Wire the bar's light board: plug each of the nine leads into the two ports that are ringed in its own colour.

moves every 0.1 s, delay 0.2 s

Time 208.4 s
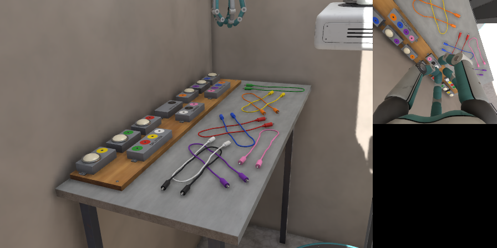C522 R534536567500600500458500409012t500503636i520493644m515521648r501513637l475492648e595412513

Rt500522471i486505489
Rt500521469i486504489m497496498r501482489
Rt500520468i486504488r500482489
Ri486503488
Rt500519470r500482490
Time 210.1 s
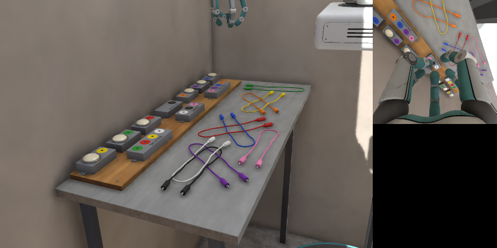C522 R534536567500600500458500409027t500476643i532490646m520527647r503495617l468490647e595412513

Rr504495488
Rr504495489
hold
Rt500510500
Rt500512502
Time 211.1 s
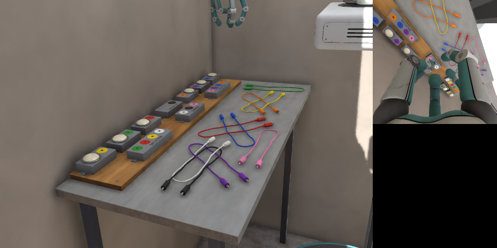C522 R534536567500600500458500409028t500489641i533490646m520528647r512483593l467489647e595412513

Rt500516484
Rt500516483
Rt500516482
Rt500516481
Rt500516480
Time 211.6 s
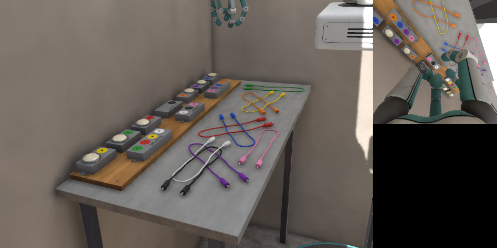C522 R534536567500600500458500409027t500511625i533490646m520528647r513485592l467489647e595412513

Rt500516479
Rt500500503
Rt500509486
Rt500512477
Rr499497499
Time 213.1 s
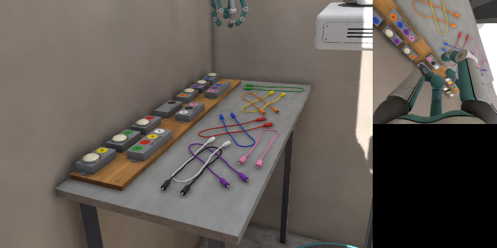C522 R534536567500600500458500409031t500518618i532490647m520527647r514486591l468490647e595412513

Ri484505491m494492499l509503499
Ri485505490m495493499l509503499
Ri486505489l506502499
Ri487504488
Ri488504487
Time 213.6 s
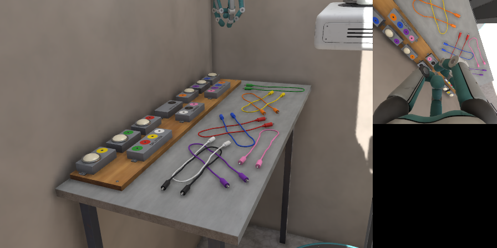C522 R534536567500600500458500409022t500519617i508497636m511515647r514486591l482494647e595412513

Ri488504487
Ri488504487
Ri488503487
R501500498
R499506486497502502500
R497512472494506505500
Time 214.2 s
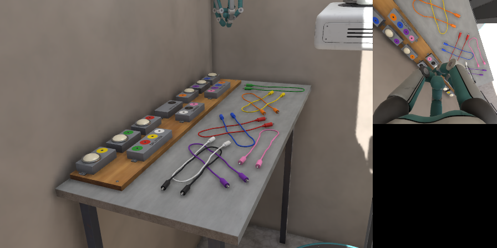C522 R534536567500600500458500409021t500519615i500501630m510513647r514486590l485495647e595412513

R495519457491513509500i488503487
R493523448489520513500
R493525443488525513500i488503487
R492525442489526511500i488503487
R492525442491525508500i488503487
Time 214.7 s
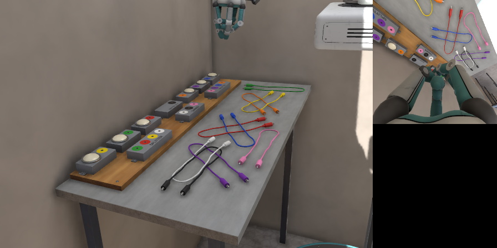C522 R530545547484598488440481422021t500519616i499501629m510513647r514486590l485495647e596411511

R492525442493523505500
R491525442496520503500
R491525442498518501500
R492525442500515499500
R493525443502513497500
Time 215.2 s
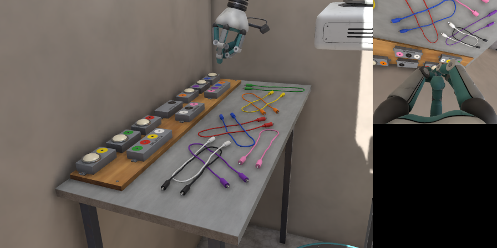C522 R524559516469594487417466455021t500520614i499502630m510513647r514486590l485495647e592411506

R493521449503510497500
R493518456504508498500
R493516460504507498500
R494515462504507498500i488502487
R495515463504506498500i488502487
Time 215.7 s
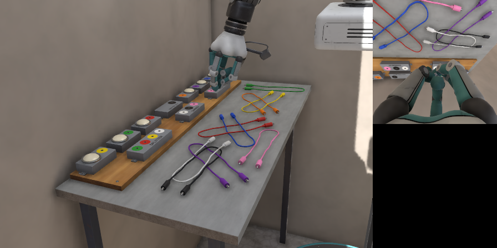C522 R520571490472596499408473471021t500519615i499502629m510513647r515485589l485495647e577416493

R495515463504506497500
R494516460504506498500
R494517459503505499500
R496515465502502499500
R497510475501499499500
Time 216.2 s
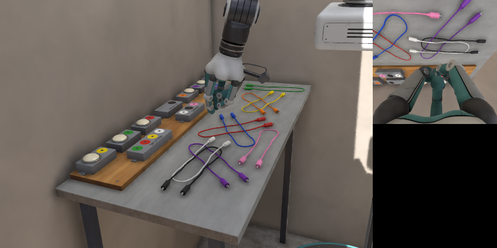C522 R516580469476597510404478480022t500520614i499502629m510513647r514486589l485495647e568424477

R499504488
R500501497
hold
hold
Ri488502486
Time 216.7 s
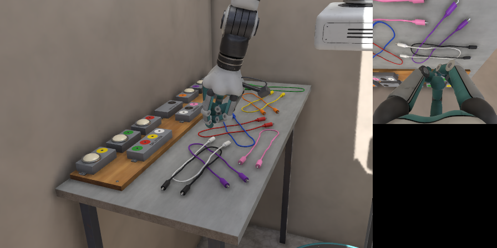C522 R515584460477597512404480480022t500520615i498502629m510513647r515485588l485495647e564429468

hold
Ri488502487
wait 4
R506501515500503499500
R510502531501505498500i488502487
R512503540501498498500i488502487
R512504540501489498500i488502486
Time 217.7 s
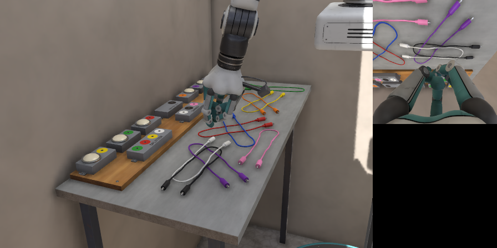C522 R516585464479597512403481482022t500520615i498503629m510513647r515485588l485495647e564429470

R511504535501483498500
R509503528500480498500i488502487
R508502523499479498500
R508502521498480497500
R508502520498480497500
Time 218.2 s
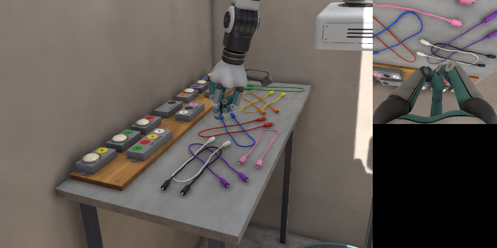C522 R521587482480598508410485459022t500520613i498503629m510513647r515485588l485495647e561428481

R507502519499480497500
R506502514500484498500i488502486
hold
hold
R502500500500500500500i488502486
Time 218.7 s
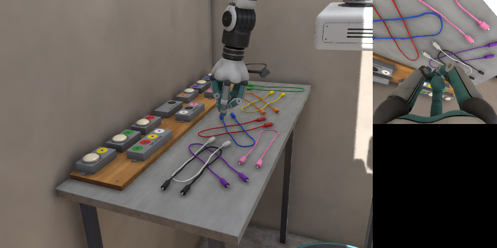C522 R524588490484599500427488433022t500520614i497503628m510513647r515485588l485495647e560428491

hold
Ri488501486
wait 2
R503501507500497499500
R505502514499494498500
R506503517499492498500
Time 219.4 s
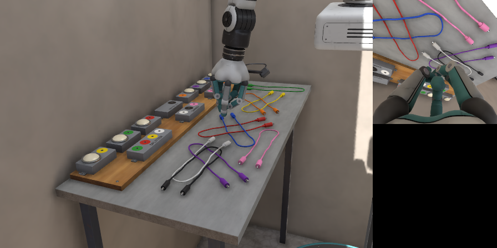C522 R524588490484599500427488433022t500520613i497503629m510513647r515485588l485495647e560428491

R506502516500490497500
R506502515501488497500
R506503516502486496500i488502486
R507504518502484495500
R507504519503481494500i488501486
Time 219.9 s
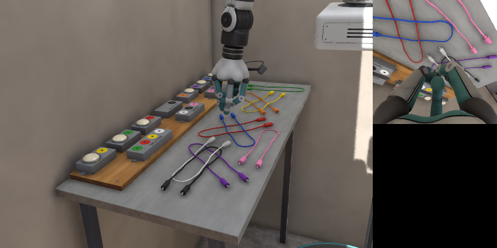C522 R526590498488599497439490422022t500520614i497503628m510513647r515485587l485495647e559429498

R507503519505480494500
R507504519506478494500
R507504519507476493500
R506504519509475493500
R506503519510474494500
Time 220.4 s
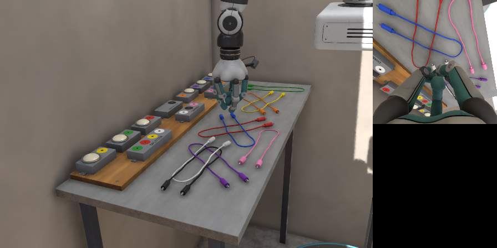C522 R529592507499600501468501405023t500520613i497504629m510513647r515485588l485495647e557431502

R506503519511474494500
R507504519512473494500
R507505520512473495500i488501486
R508505520511473495500
R508505521510473496500i488501486
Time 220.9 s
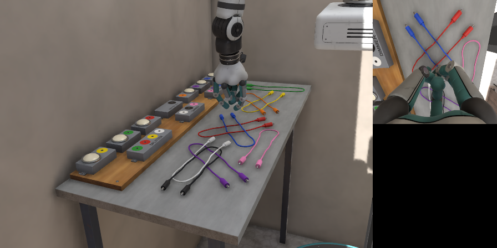C522 R533594518507598521515519403023t500520613i497504628m510513647r515485587l485495647e554434502

R508506521510474497500
R508506521508477498500
R507507520506481499500
R507508519504487500500
R506510517502493500500
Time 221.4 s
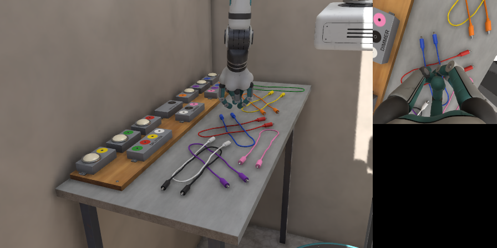C522 R536598529499592539558532425023t500521613i497504628m510513647r515485588l485495647e550439503

R504508512
R502504506
Ri488501486
R502499500
Ri488501486
